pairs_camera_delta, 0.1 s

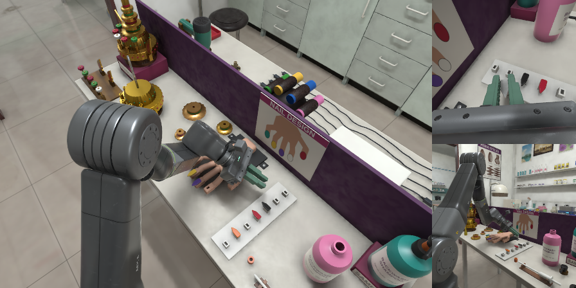R 133 109 799, 78 57 26, -37 75 -55, 12. Base. Camera 792, -3 -60 -80

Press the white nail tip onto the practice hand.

position x=-26 y=+0 z=+1 rotation rx=-0.2 ry=-6.0 rz=-7.6 grip=-12
